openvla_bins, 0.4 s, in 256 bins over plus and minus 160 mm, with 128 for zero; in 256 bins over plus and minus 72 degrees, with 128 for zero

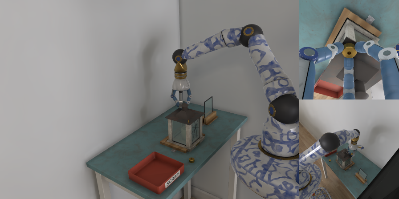R 163 28 1411, 7 92 39, 79 19 -59, 22, tips 0 -19 146, 17 10 147, -16 8 147. Base. Camera 773, -7 -91 -40

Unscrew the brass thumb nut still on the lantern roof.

128 128 127 128 133 130 52 128 126 128 130 129 128 125 129 127 128 128 128
